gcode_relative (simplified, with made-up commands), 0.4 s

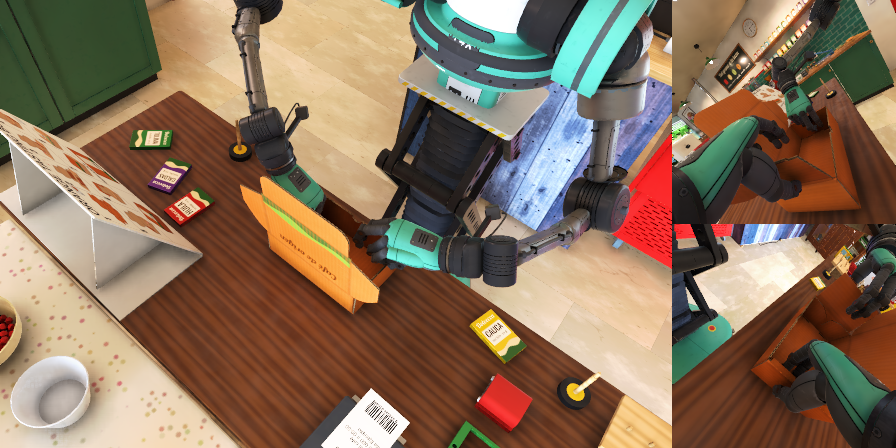R 425 -105 923, 3 -12 -99, -10 99 -12, 2, tips 17 36 124, 21 54 124, 2 52 121, -10 43 55, -22 42 50. L 441 87 1001, 13 -48 -87, -24 83 -50, 57, tips 15 -9 124, 24 -80 125, 6 -80 125, -10 -40 66, -21 -39 59. Base. Camera 913 310 1750, -50 -34 -80, -63 78 6

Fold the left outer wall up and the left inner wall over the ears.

T1 G91 G1 X0.0 Y0.0 Z0.0 A0.0 B0.0 C0.0 S0.0
T2 G91 G1 X0.7 Y13.4 Z-0.6 A0.2 B0.1 C-0.3 S43.0
T2 M100 (thumb) -0.1 -2.7 -0.2
T2 M100 (ring) -0.9 -1.1 0.1
